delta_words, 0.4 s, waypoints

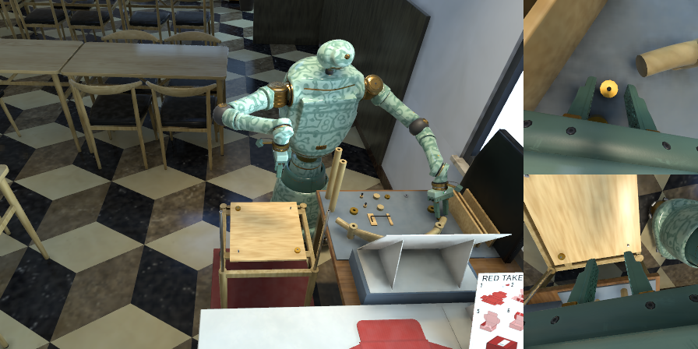R 116 979 1183, 0 100 -1, -10 1 99, 36. L 884 1184 1169, 20 87 -46, -91 -1 -41, 39. Base. Camera 1976, 3 65 76, 100 -5 0

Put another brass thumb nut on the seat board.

R right 0 L right 2 down 18 near 3 tipaway 0 B500500500
